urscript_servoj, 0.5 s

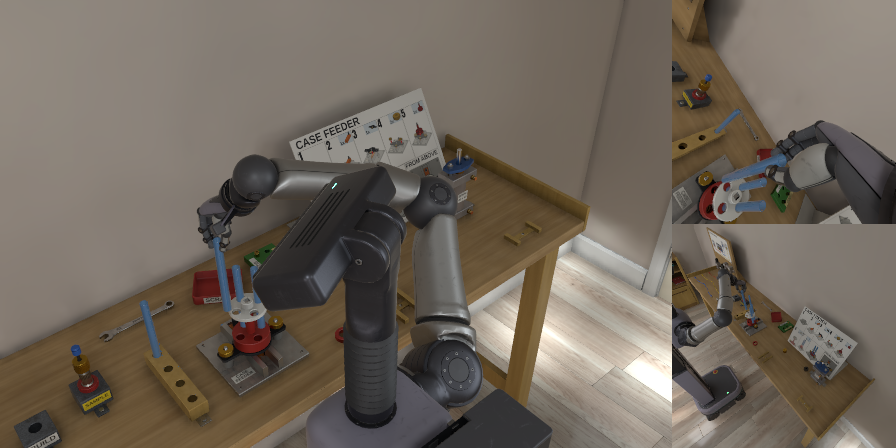R joints 130 38 84 99 -86 -79 52, 499 -35 316, 4 1 -100, 98 19 4, 9, tips 14 27 105, 20 50 106, 5 47 105, -9 35 49. Torso joints 721. Base. Camera -403 395 1079, 63 -49 -60, -63 -78 -3
servoj([2.2685, 0.6616, 1.4723, 1.7296, -1.5038, -1.3768, 0.9090])
rq_move(228)
set_thumb([0.014, 0.027, 0.105])
set_index([0.020, 0.050, 0.106])
set_middle([0.005, 0.047, 0.105])
set_ring([-0.009, 0.035, 0.049])
set_torso([0.721])
set_base([0.000, 0.000, 0.0000])

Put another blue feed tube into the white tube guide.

servoj([2.3048, 0.8113, 1.4670, 1.8445, -1.4920, -1.4071, 0.8847])
rq_move(255)
set_thumb([0.014, 0.034, 0.103])
set_index([0.020, 0.047, 0.105])
set_middle([0.005, 0.043, 0.104])
set_ring([-0.009, 0.035, 0.048])
